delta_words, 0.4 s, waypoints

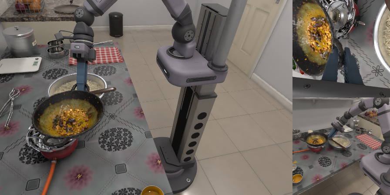R -207 446 570, 1 81 -59, 1 59 81, 11. Camera 616, 4 62 78, 100 -7 0

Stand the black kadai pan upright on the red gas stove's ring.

R left 50 up 2 near 3 tipnear 2 cw 2 tipleft 1 close 11
